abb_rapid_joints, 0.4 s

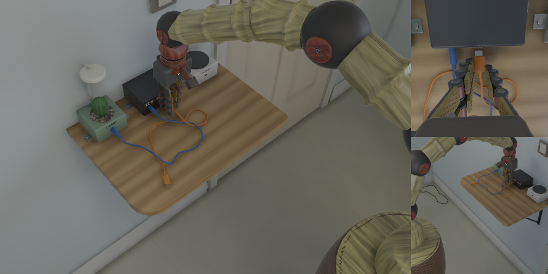R joints -17 27 33 61 -1 53 8, 730 211 42, 12 1 -99, 17 -99 1, 17. Torso joints 149. Camera -46 592 932, 54 -35 -77, -52 -85 2
MoveAbsJ [-17.1,26.9,32.9,60.7,-1.4,52.6,8.0], vmax, fine, tool0;
g_MoveTo 17.0;
Set_torso [149.2];

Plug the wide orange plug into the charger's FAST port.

MoveAbsJ [-17.1,28.5,32.0,59.1,-1.4,53.5,8.1], vmax, fine, tool0;
g_MoveTo 0.0;
